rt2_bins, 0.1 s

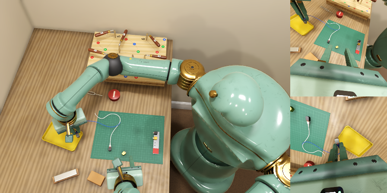R 629 -343 90, -1 3 -100, 99 -17 -2, 8. L 547 -122 145, -36 -65 -66, -87 50 -1, 41. Camera 655 87 1034, -32 -37 -87, -81 59 5

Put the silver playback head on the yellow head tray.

0 138 118 119 129 128 136 255 128 128 128 128 128 128 161
